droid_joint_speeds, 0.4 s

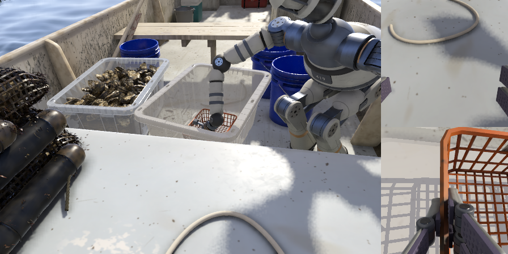R joints 106 37 56 73 38 61 134, 477 -404 102, 20 -55 -81, -85 -51 14, 4. L joints 171 85 65 61 -47 -71 118, 554 550 572, 67 -42 -61, -54 -84 -1, 120. Torso joints 39. Camera 1067 588 996, -40 -72 -57, -85 53 -6

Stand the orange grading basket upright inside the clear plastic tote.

[-0.15, -0.15, 0.01, -0.33, 0.02, -0.15, -0.03, 1.00, 0.00, 0.00, 0.00, 0.00, 0.00, 0.00, 0.00, 0.00, 0.000]
